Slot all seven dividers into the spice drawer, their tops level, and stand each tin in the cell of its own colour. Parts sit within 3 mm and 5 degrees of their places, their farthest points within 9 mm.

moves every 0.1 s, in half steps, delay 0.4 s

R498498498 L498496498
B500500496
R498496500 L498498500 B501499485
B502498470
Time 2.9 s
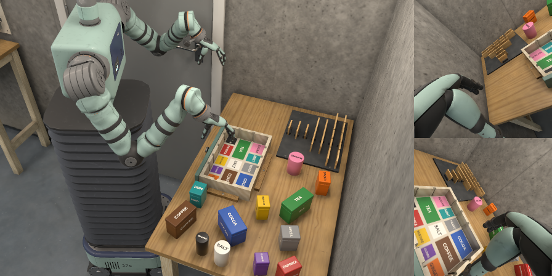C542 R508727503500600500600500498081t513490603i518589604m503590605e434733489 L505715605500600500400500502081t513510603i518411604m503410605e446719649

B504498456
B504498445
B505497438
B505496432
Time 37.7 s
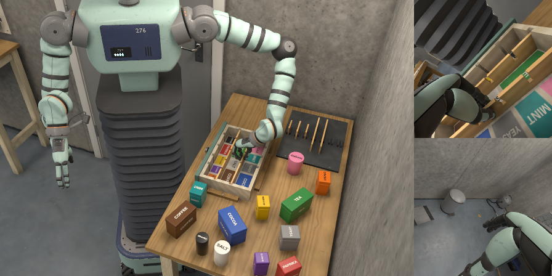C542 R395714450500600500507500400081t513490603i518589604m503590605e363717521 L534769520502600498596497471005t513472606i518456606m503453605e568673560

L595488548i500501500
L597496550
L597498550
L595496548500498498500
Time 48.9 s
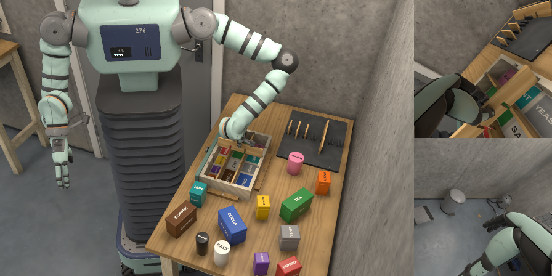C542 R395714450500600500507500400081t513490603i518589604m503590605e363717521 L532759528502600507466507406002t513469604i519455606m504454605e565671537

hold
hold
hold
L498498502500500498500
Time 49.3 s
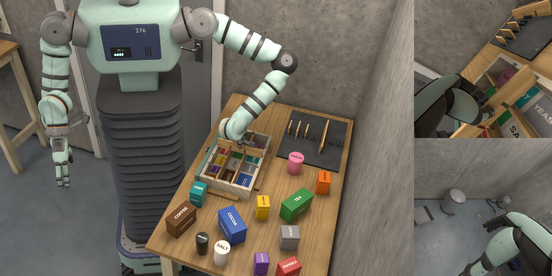C542 R395714450500600500507500400081t513490603i518589604m503590605e363717521 L532760528502600507466507406002t513469604i519455606m504454605e564672537

L498502500
L498510500
L498516502
L498518502
L500518502
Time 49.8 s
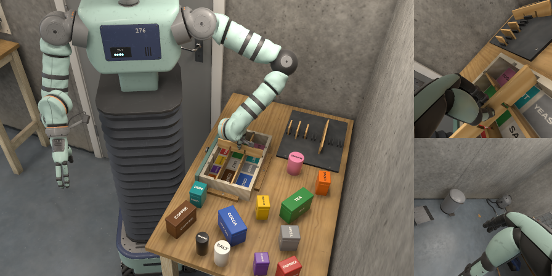C542 R395714450500600500507500400081t513490603i518589604m503590605e363717521 L532761528504600506466507406002t513469604i519455606m504454605e564673537

L500510502
hold
hold
L500492502501500504500
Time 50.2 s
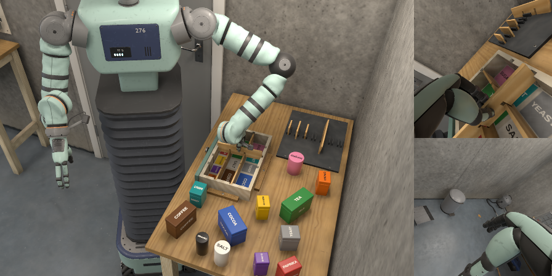C542 R395714450500600500507500400081t513490603i518589604m503590605e363717521 L532765528504600506466507406002t513469604i519455606m504454605e563675537

L500488502503502506500
L498490502
hold
hold
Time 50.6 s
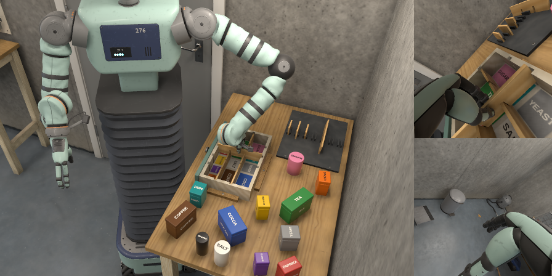C542 R395714450500600500507500400081t513490603i518589604m503590605e363717521 L532766528504600506466507406002t513469604i519455606m504454605e562677536

L498498502
L498500502500500498500
L498502502
L498504500
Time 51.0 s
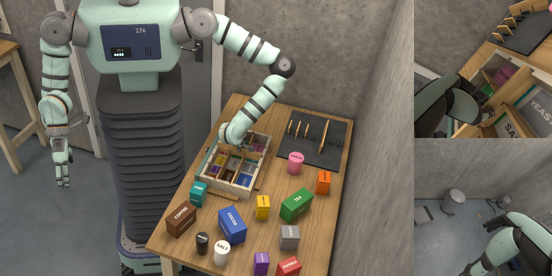C542 R395714450500600500507500400081t513490603i518589604m503590605e363717521 L532765528501600508465508407002t513469604i519455606m504454605e563675537

hold
hold
hold
L500498502
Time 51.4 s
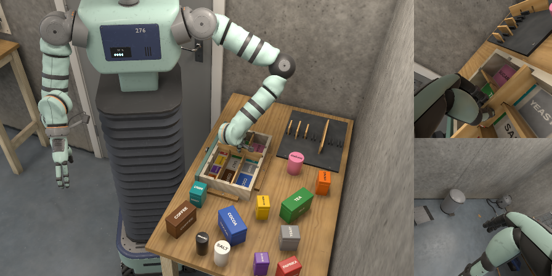C542 R395714450500600500507500400081t513490603i518589604m503590605e363717521 L532766528502600508465508407002t513469604i519455606m504454605e563676536

L498502502
L498508502
L498514502
L498518502
L498516502
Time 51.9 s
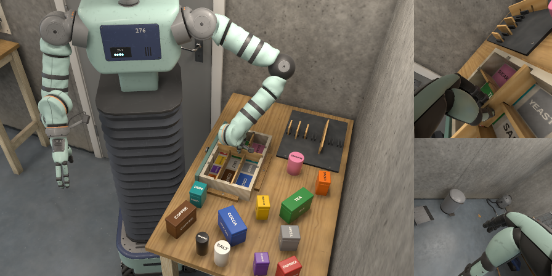C542 R395714450500600500507500400081t513490603i518589604m503590605e363717521 L533766528502600508465508407002t513469604i519455606m504454605e562676536

L498508502
hold
hold
L500498502t501496499i499504499m500501500
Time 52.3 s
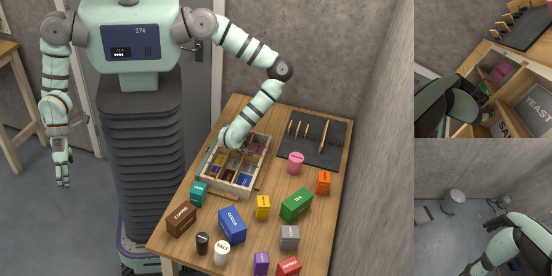C542 R395714450500600500507500400081t513490603i518589604m503590605e363717521 L532770528502600508465508407002t513469604i519455606m504455605e561679536

Lt499500500i500501500m500501500
L500496500t500501500i500499500m500499500
L498494500t500501500i500498500m500498500
L498480502t500502500i500497500m500497500
L501460504t500502500i500497500m500497500
L510440511t500503500i500496500m500496500
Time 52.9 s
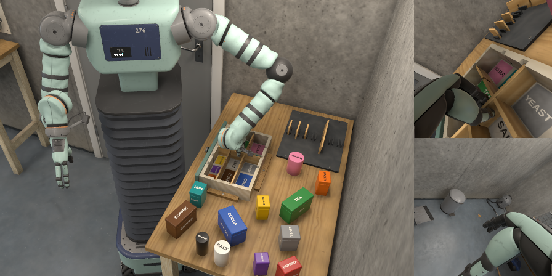C542 R395714450500600500507500400081t513490603i518589604m503590605e363717521 L532771528502600508465508407003t513471604i518455606m504454605e561679536

L523430521500498500500i500496500
L546444537500490500500t500501500i500495500m500497500
L567468552500476500500i500497500
L576484559498454500500
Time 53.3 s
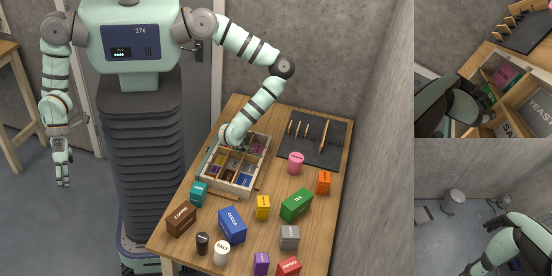C542 R395714450500600500507500400081t513490603i518589604m503590605e363717521 L533767528502600507465508407008t513472605i518453606m504452605e562676536

L578492559496434501500i499500499
L580496558496424499500
L578496559498422498500
L576496561498422498500m499500500
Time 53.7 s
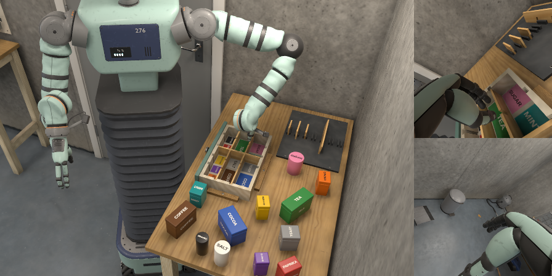C542 R395714450500600500507500400081t513490603i518589604m503590605e363717521 L545755537501600507478507403014t513474605i518448606m504448605e569662546

L576496559496422499500
L576496559495422497500
L576500559497422496500
L574510557497430496500
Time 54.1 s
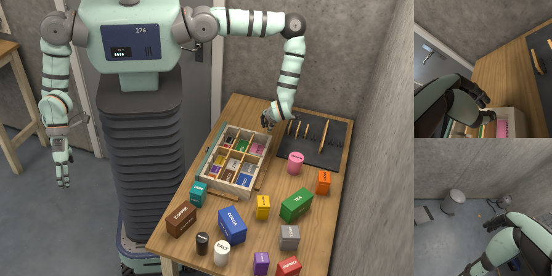C542 R395714450500600500507500400081t513490603i518589604m503590605e363717521 L563755550498600504536505407014t513474605i518448605m504448605e571650559

L567518552497444496500
L544526536498466498500
L519530519500486498500
L505518507
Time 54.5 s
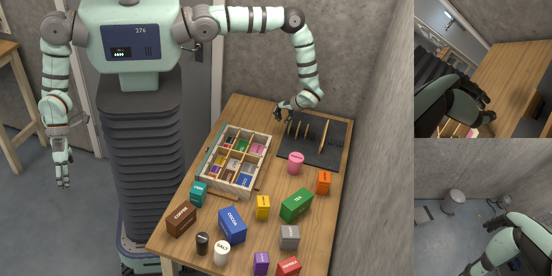C542 R395714450500600500507500400081t513490603i518589604m503590605e363717521 L581756563499600501582501443014t513474605i517448605m503448605e571647565

L498504500
L496498501500500500500
L498496500
hold
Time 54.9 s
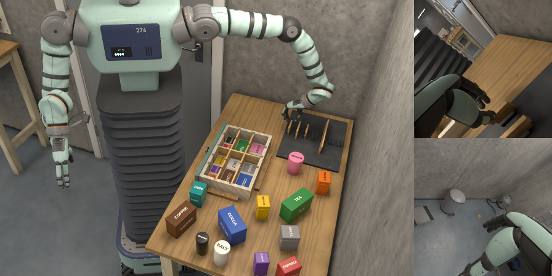C542 R395714450500600500507500400081t513490603i518589604m503590605e363717521 L589761570500600500593500463014t513474605i517448605m503448605e570658569

L498500500
L496514501
L496528501500502500500
L496532499
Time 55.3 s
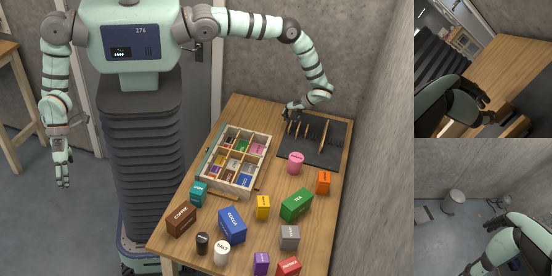C542 R395714450500600500507500400081t513490603i518589604m503590605e363717521 L590762570500600500593500463014t513474605i517448605m503448605e570659569

L496528501
L498516500
hold
hold
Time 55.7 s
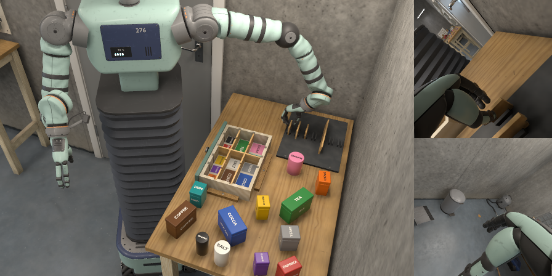C542 R395714450500600500507500400081t513490603i518589604m503590605e363717521 L589767570500600500593500462014t513474605i517448605m503448605e569663568

Lt500497500i500501500m500503500
Lt500495500i500504500m500505500
Lt500495500m500505500
Lt500495500i500504500m500505500
Lt500495500i500504500m500505500
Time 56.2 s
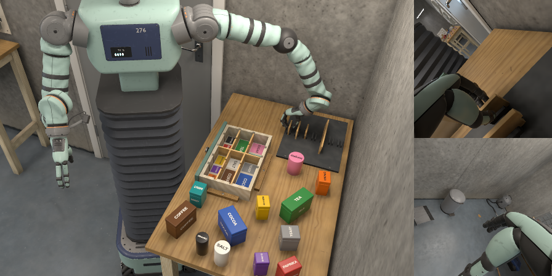C542 R395714450500600500507500400081t513490603i518589604m503590605e363717521 L589770570500600500592500462014t513474605i517448605m503448605e568668568

Lt500498500i500504500m500501500
Lt500500499i500505500
Lt500495498i500501499m501503498
Lt501490497i500503498m501504498
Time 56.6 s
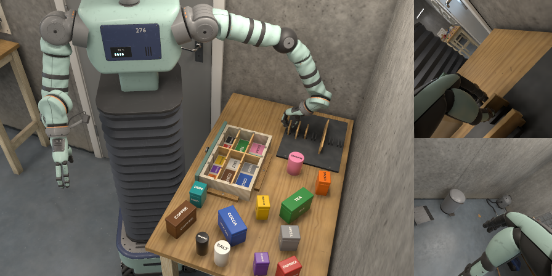C542 R395714450500600500507500400081t513490603i518589604m503590605e363717521 L589770570500600500592500462005t513470605i517452605m503453606e568668568

Lt501487496i500503498m501505498
Lt501489497i500504498m500504499
Li499505498
Lm500505498
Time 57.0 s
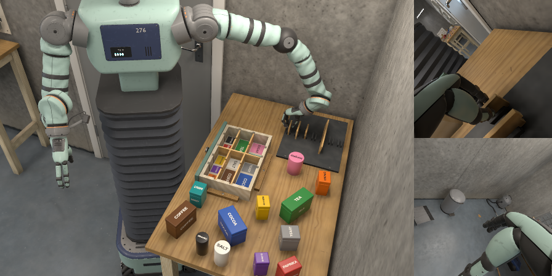C542 R395714450500600500507500400081t513490603i518589604m503590605e363717521 L589770570500600500592500462004t513470605i518454606m503454606e568668568

hold
hold
L498476500
L498454500
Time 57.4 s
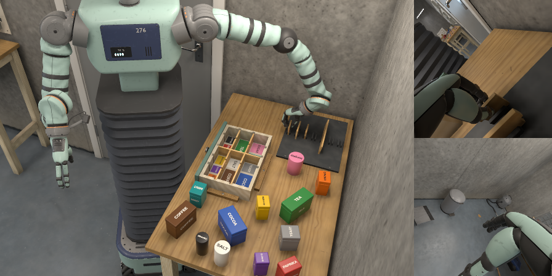C542 R395714450500600500507500400081t513490603i518589604m503590605e363717521 L589770570500600500592500462002t513468605i518453605m503454606e568668568

L496434501
L490422500
L462428492500496500500
L432444480500488500500
L413466475500462502500
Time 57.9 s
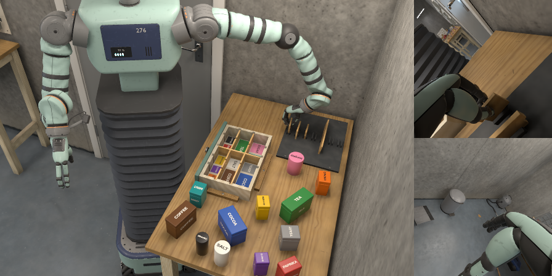C542 R395714450500600500507500400081t513490603i518589604m503590605e363717521 L589766569500600500592500462002t513468605i517453605m504454606e570663568

L405484472498434502500
L402494471498418502500
L400498471498410502500
L400498471498406502500
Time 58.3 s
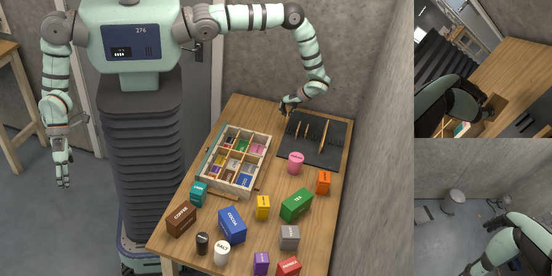C542 R395714450500600500507500400081t513490603i518589604m503590605e363717521 L582751567501600500594499466002t513468605i517453605m504454606e571643568

L402496471498404502500
L403496473498406502500
L405500474498412502500
L407506474500428500500
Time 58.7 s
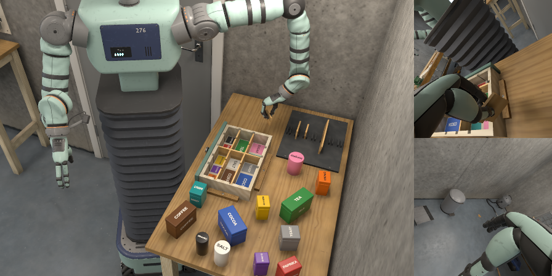C542 R395714450500600500507500400081t513490603i518589604m503590605e363717521 L560750561501600500597499523002t513468605i517453605m504454606e569635568

L411512476500450500500
L433520484500474500500
L458524490
L479516495500498500500
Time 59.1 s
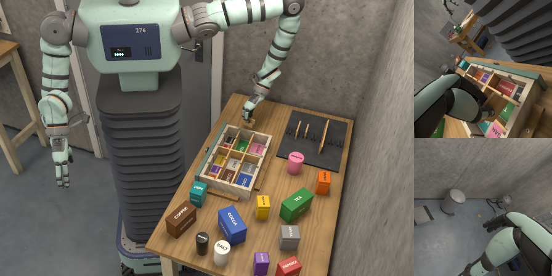C542 R395714450500600500507500400081t513490603i518589604m503590605e363717521 L539750554500600499559501581002t513468605i517453605m504454606e569635570

hold
hold
hold
hold
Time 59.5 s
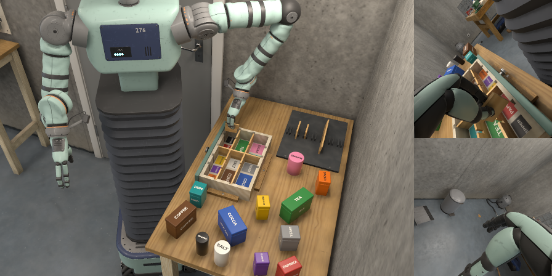C542 R395714450500600500507500400081t513490603i518589604m503590605e363717521 L525754551500600500538500592002t513468605i517453605m504454606e570647577

L498500500500506498500
L500504500498512498500
L500504500498512498500t499491497
L498504500499510496500
L498510500499506496500
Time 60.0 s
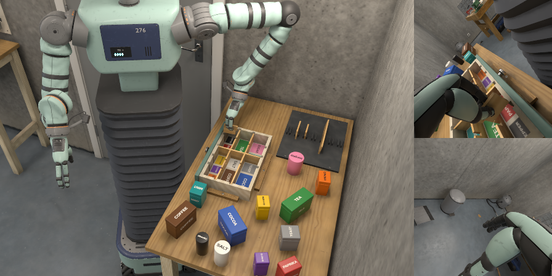C542 R395714450500600500507500400081t513490603i518589604m503590605e363717521 L524755550500600500538500593002t513468605i517453605m504454606e570648578

L498514500
L498514500
L498512500
L498506500
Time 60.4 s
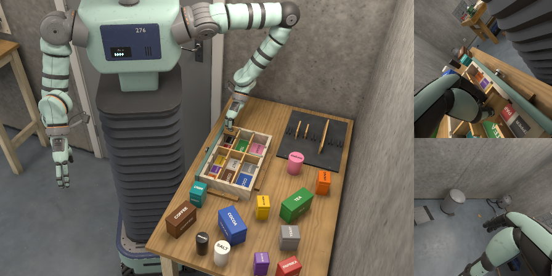C542 R395714450500600500507500400081t513490603i518589604m503590605e363717521 L524757550502600498545501589002t513468605i517453605m504454606e569649578

hold
hold
L498498500
L496502501500502502500
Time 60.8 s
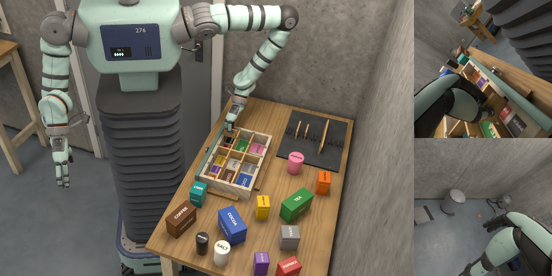C542 R395714450500600500507500400081t513490603i518589604m503590605e363717521 L524761550503600498546500589002t513468605i517453605m504454606e569653579

L496510501
L498518500
L498520502
L498518502
L498508500
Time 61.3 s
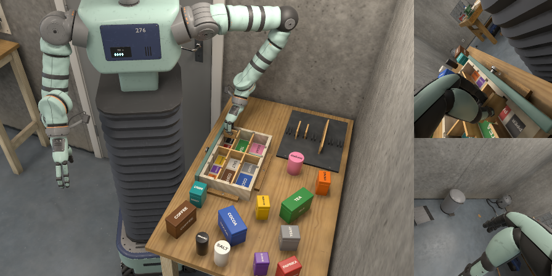C542 R395714450500600500507500400081t513490603i518589604m503590605e363717521 L524762550502600498547501588002t513468605i517453605m504454606e569654579

hold
hold
hold
hold
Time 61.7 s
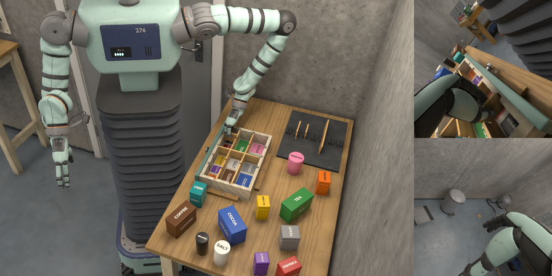C542 R395714450500600500507500400081t513490603i518589604m503590605e363717521 L524766550502600498547501588002t513468605i517453605m504454606e568658581

L498498498
hold
hold
L498498500
L498502500500498498500
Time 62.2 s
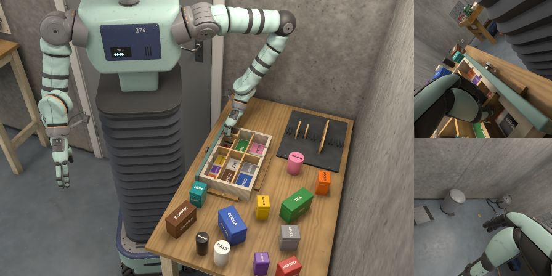C542 R395714450500600500507500400081t513490603i518589604m503590605e363717521 L524767550502600498547501588002t513468605i517453605m504454606e568659581

L498508500
L498514500
L498516500
L498514500
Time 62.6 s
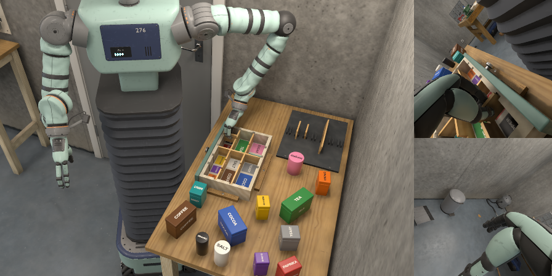C542 R395714450500600500507500400081t513490603i518589604m503590605e363717521 L524767550502600498547501588002t513468605i517453605m504454606e568659581

L498508500
hold
hold
L500498500t500495499i500502500m500502499
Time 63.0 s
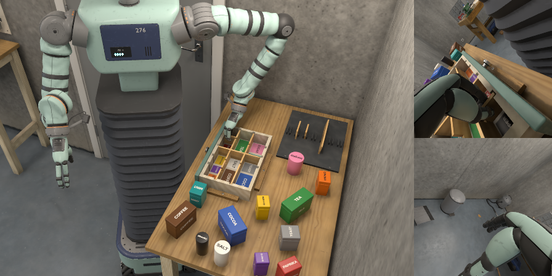C542 R395714450500600500507500400081t513490603i518589604m503590605e363717521 L524770550503600498546500589002t513468605i517453605m504454606e567662582

Lt501500500i500500501m500501500
Lt500501500i500499500m500499500
L500494500t500502500i500498500m500498500
L498478500t500502500i500498499m500497500
L500460500t500502500i500497500m500497500
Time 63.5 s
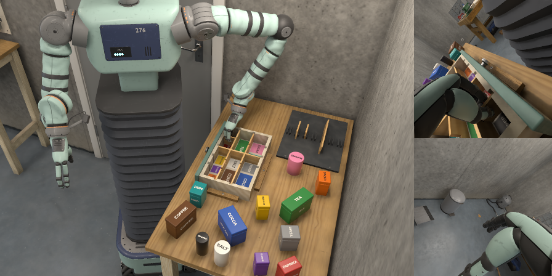C542 R395714450500600500507500400081t513490603i518589604m503590605e363717521 L524771550503600498546500589002t513468605i517453605m504454606e567663582

L512440502t500504500i500496500m500495500
L531428505i500497500
L558444509500492500500t500502499
L583468513500480500500i501500500
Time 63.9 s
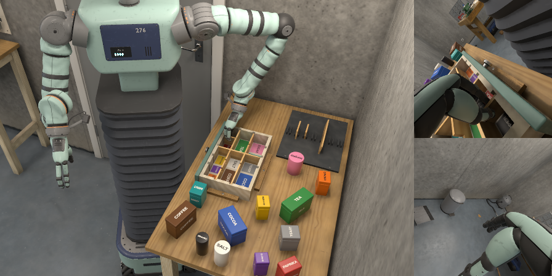C542 R395714450500600500507500400081t513490603i518589604m503590605e363717521 L524768550503600498546500589007t513471605i517451605m503452606e568661582

L596484515500460502500i501500500
L598494515498442502500
L598498517500432500500
L600498517500426500500
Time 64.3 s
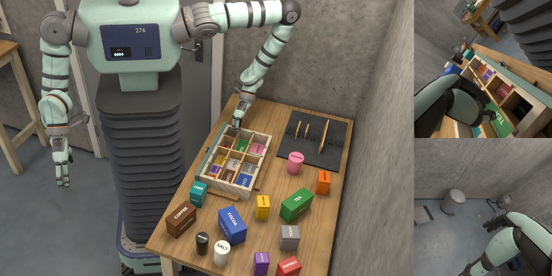C542 R395714450500600500507500400081t513490603i518589604m503590605e363717521 L534756551503600499542500591013t513474605i517448605m503448606e570646576

L599496515500426498500
L598496515500426498500
L598498517500424500500
L598498517500424500500
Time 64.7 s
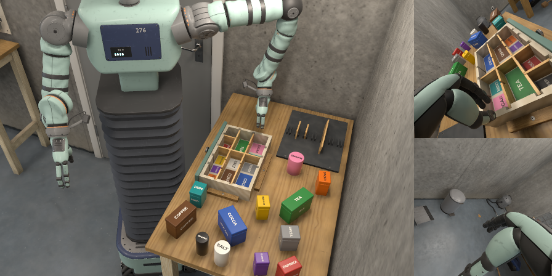C542 R395714450500600500507500400081t513490603i518589604m503590605e363717521 L556755555501600500498500600014t513474604i518448605m503448606e569640575

L598498515500426500500
L598500515500428500500
L594510516500438498500
L587520515502450498500
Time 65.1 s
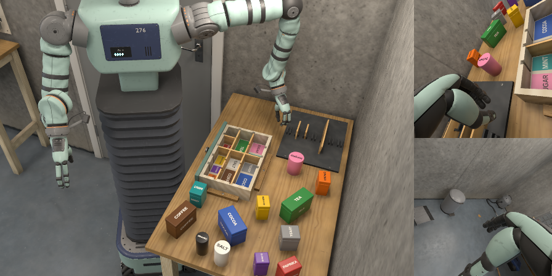C542 R395714450500600500507500400081t513490603i518589604m503590605e363717521 L578755558500600500445500583014t513474604i518448605m503448606e569639574

L558528511502468500500
L529530506500486500500
L511518502
L500504502
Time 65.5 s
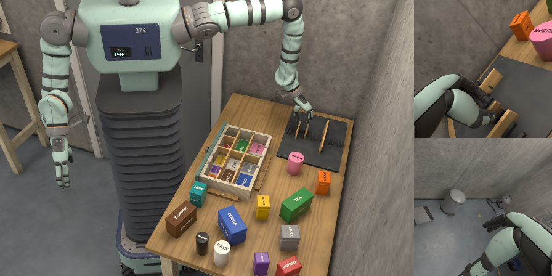C542 R395714450500600500507500400081t513490603i518589604m503590605e363717521 L600757561500600499412500547014t513474604i518448605m503448606e570641574

hold
hold
L498514500
L500530502
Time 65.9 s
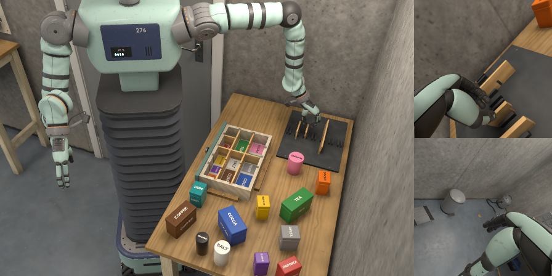C542 R395714450500600500507500400081t513490603i518589604m503590605e363717521 L607762562500600500407500538014t513474604i518448605m503448606e570647576

L500534502
L498528502
L498514500
L498502500
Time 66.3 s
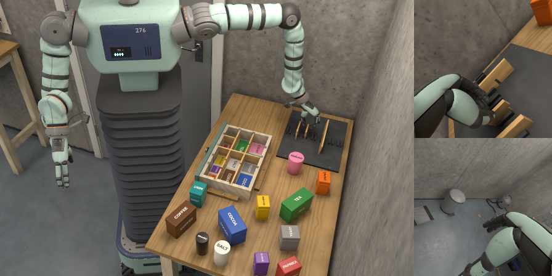C542 R395714450500600500507500400081t513490603i518589604m503590605e363717521 L607765562500600500407500538014t513474604i518448605m503448606e570649576

hold
Lt500498500i500502500m500504499
Lt500496500i500504500m500506499
hold
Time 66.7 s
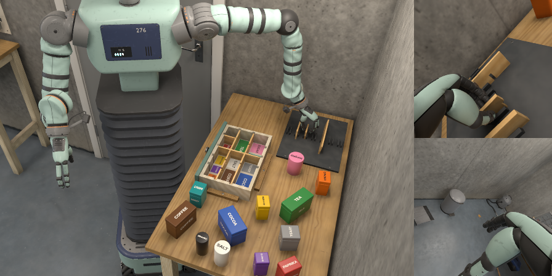C542 R395714450500600500507500400081t513490603i518589604m503590605e363717521 L607770562500600500407500538014t513474604i518448605m503448606e569656578

Lt500496500i500504500m500505500
Lt500497500i500504500m500505500
Lt500500501i500504500m500503500
Lt500501500i500505500m500499500
Lt500498499i500502500m500501499
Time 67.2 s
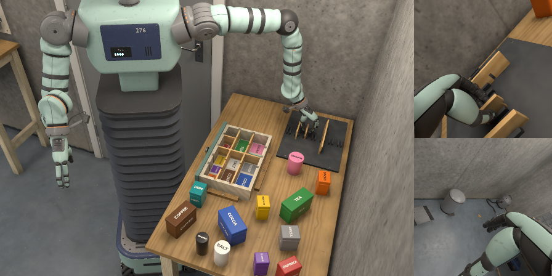C542 R395714450500600500507500400081t513490603i518589604m503590605e363717521 L607770562500600500407500538007t513471604i518451605m503452605e569656578

Lt501492498i499502499m500502499
Lt501488496i499503497m500504498
Lt501489497i499504498m500504499
Li500505498
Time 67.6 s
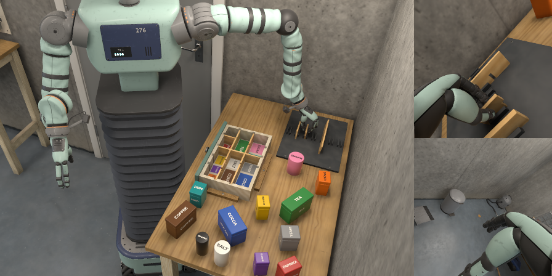C542 R395714450500600500507500400081t513490603i518589604m503590605e363717521 L607770562500600500407500538004t513472605i518455606m503455606e569656578

Lt500492497
Lm501505498
hold
L498494500
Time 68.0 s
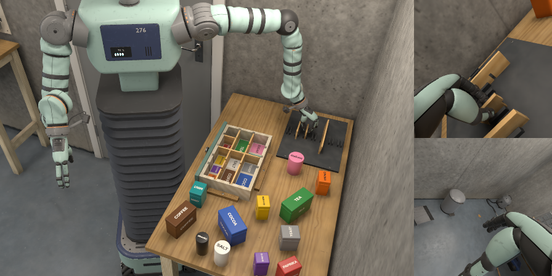C542 R395714450500600500507500400081t513490603i518589604m503590605e363717521 L607770562500600500407500538002t513469604i517454605m503455605e569656578

L498476500
L498454500
L496432499
L489420496500502500500
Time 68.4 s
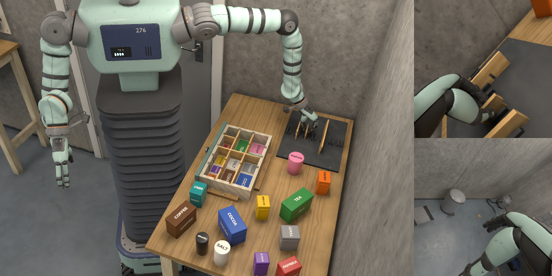C542 R395714450500600500507500400081t513490603i518589604m503590605e363717521 L607770562500600500407500538002t513469604i518455605m504455606e569656578

L462430480500506500500
L436448464500514500500
L420468458500542500500
L416486456500572500500
